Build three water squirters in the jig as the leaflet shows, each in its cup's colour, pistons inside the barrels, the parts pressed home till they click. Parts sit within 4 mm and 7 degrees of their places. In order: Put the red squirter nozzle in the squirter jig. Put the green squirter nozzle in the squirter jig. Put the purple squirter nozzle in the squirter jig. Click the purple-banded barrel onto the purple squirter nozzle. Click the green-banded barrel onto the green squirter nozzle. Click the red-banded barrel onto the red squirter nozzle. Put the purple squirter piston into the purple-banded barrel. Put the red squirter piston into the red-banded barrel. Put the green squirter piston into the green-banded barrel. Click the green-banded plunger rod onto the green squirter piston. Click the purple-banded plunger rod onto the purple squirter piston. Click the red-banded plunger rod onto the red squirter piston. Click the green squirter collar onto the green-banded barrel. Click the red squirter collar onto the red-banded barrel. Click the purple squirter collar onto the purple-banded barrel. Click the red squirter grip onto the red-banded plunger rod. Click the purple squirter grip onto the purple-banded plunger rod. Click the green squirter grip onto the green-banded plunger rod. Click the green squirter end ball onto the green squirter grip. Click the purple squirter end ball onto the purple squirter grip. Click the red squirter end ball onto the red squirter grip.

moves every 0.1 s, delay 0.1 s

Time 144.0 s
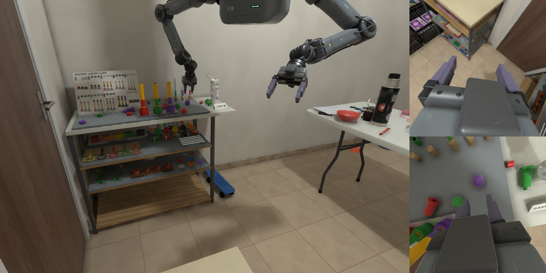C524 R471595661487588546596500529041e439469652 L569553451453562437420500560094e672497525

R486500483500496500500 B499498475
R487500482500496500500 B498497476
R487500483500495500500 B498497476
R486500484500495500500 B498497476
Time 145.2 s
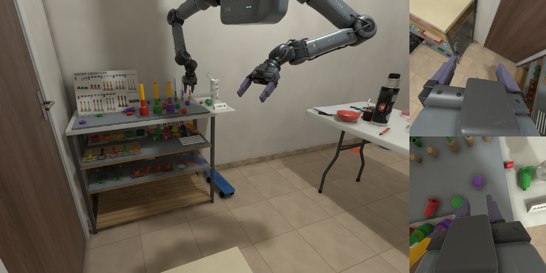C524 R471595661486588546596500528041e454475674 L540553456440562450436500577094e658497505

R487500484500496500500 B499498478
R488500485500496500500 B498498478
R489500485500496500500 B498498479
R489500485500496500500 B499497479
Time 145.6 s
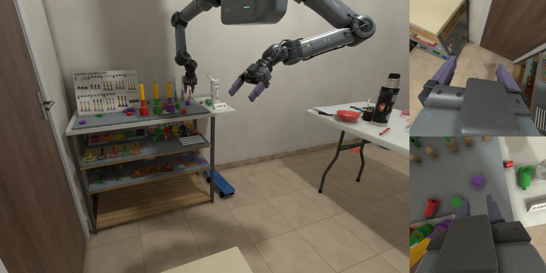C524 R472595661487588546596500527041e460478679 L531553459437562454441500581094e653497499

R488500486500495500500 B499497479
R488500487501495500500 B499498480
R490500487501496500500 B499498480
R490500485500497500500 B499498480
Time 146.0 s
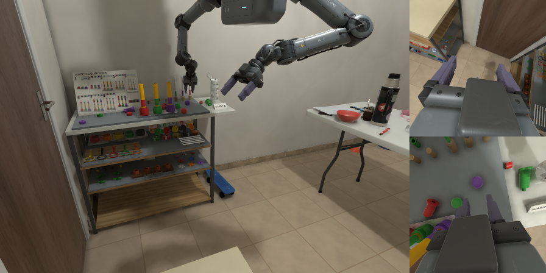C524 R472595662487588546596500528041e465482684 L523553462434562458447500585094e647497495

R489500487500497500500 B499498481
R489500487500496500500 B498498481
R490500487500496500500 B498498481
R491500489500497500500 B499498482
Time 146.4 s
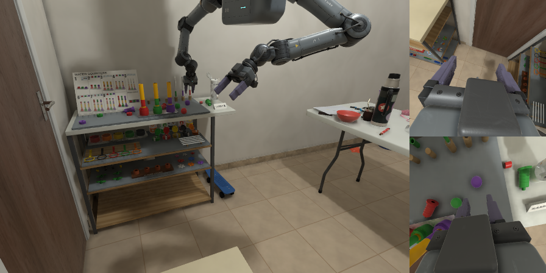C524 R472595662487588546596500527041e470486687 L516553465431562462452500588094e642497490

R490500488500497501500 B499498483
R490500488500496501500 B499498483
R492500488500496500500 B499498483
R491500489500497500500 B499498483
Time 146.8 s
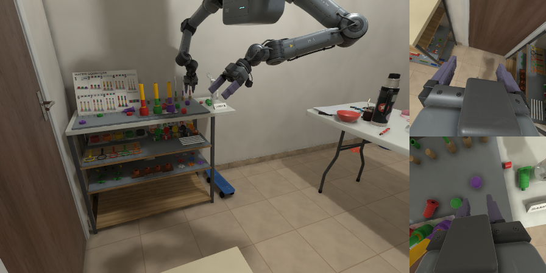C524 R473595662487588546596500527041e474489689 L510553469430562466457500590094e637497487

R491500489500497500500 B499499484
R492500490500497500500 B499499484
R492500490500497500500 B499498485
R492500491500497500500 B499498486
